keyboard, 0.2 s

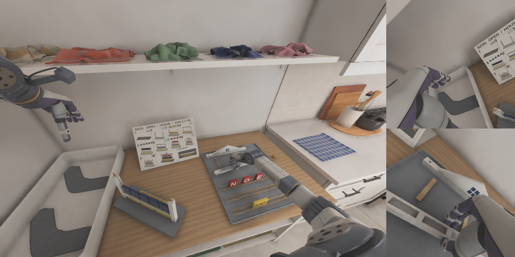R 273 702 563, 0 100 1, -30 -1 95, 18, tips 14 30 124, 24 62 126, 7 63 125, -10 41 57, -21 41 52. L -386 234 342, 0 100 0, 37 0 -93, 96, tips 15 12 123, 21 -106 124, 4 -106 125, -13 -107 122, -28 -104 102. Base. Head -22 35. Camera 744, 0 57 82, 100 0 0

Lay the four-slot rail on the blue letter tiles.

R> a30 r20 s18 q9 x15
